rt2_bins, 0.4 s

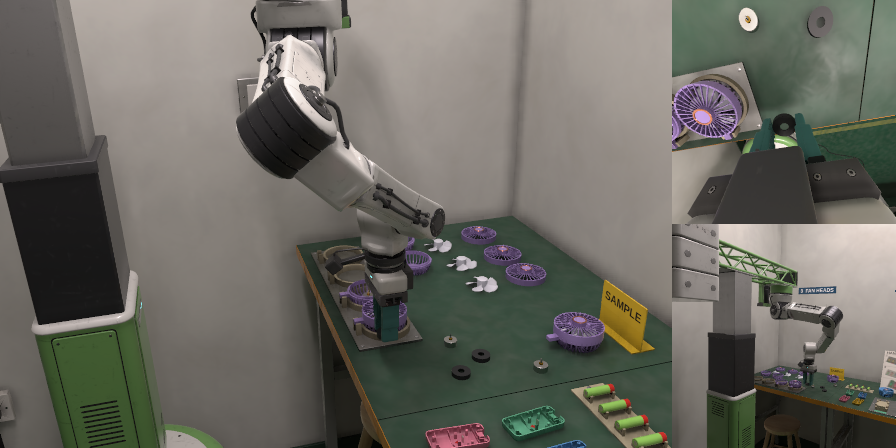R 421 -167 73, 0 0 -100, -1 -100 0, 32. Base. Camera 128 -1095 672, 20 90 -38, 97 -24 -4

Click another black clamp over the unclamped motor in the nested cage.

0 139 204 138 128 128 128 204 128 128 128
